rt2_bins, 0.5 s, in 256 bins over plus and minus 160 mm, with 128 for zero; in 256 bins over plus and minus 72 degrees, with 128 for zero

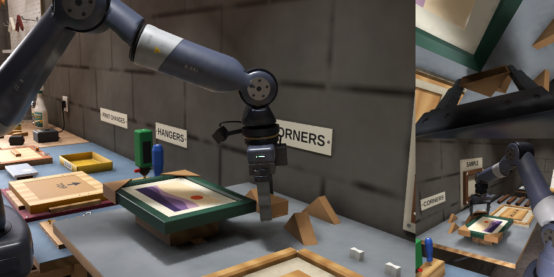R 539 -342 1041, 8 -7 -99, 70 71 1, 94. Base. Camera -21 -954 1323, 56 81 -19, 82 -57 0

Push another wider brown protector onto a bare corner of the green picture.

0 119 133 127 128 128 127 43 128 128 128
